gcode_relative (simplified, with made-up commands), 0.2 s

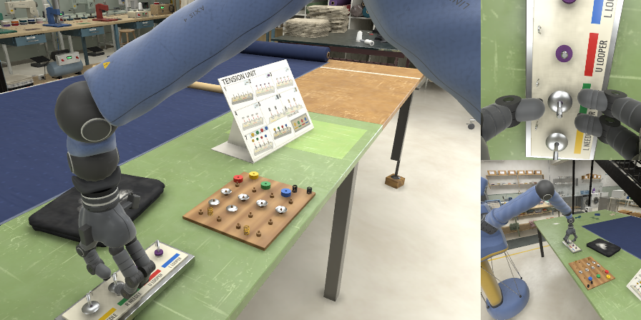R 778 -437 892, 0 0 -100, -98 17 0, 34, tips 0 -29 158, 15 27 160, -15 27 160. Base. Camera 358 16 1422, 31 -85 -43, -94 -35 0

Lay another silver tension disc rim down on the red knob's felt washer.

G91 G1 X-2.0 Y-7.3 Z25.4 A0.0 B0.1 C-2.3 S33.5
